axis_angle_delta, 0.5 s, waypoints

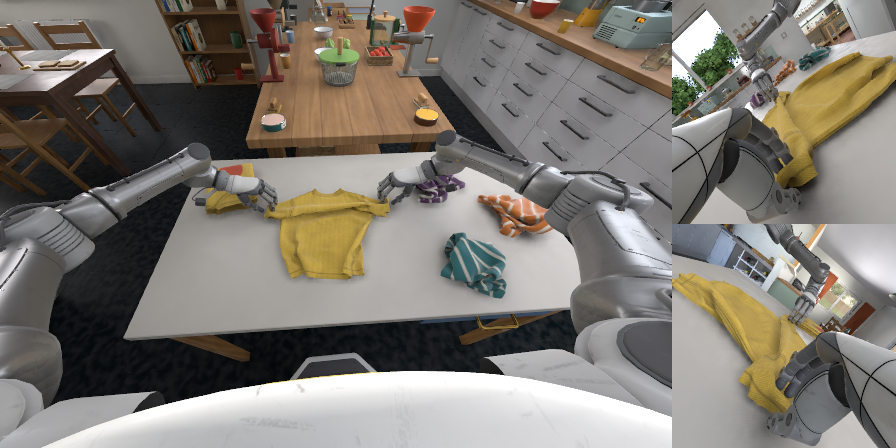R 657 -241 826, 1 31 -95, 4 95 31, 27, tips 15 29 134, 25 72 135, 7 72 135, -11 72 131. L 660 189 826, 0 -31 -95, -2 95 -31, 26, tips 15 -29 134, 25 -72 135, 7 -72 136, -11 -72 131. Base. Camera 131 -7 1413, 60 -5 -80, -9 -100 0

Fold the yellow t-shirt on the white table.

right position: -0.3 -0.5 2.6; rotation: -0.97 0.06 -0.23 5.0; gripper: 3.8; thumb: -0.1 -0.7 0.0; index: 0.0 0.7 0.0; middle: 0.0 0.8 0.0; ring: 0.0 0.8 0.0
left position: -0.3 0.5 2.7; rotation: 0.92 0.00 0.39 5.6; gripper: 3.8; thumb: -0.1 0.6 0.1; index: 0.0 -0.6 0.0; middle: 0.0 -0.6 0.0; ring: 0.0 -0.6 0.0
base: 0.1 0.0 0.0
